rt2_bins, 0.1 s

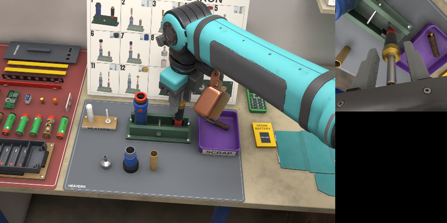R 732 -43 124, -1 0 -100, 20 -98 0, 37. Camera 291 373 814, 49 -42 -77, -60 -80 5

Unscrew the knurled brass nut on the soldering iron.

0 128 128 128 128 128 127 222
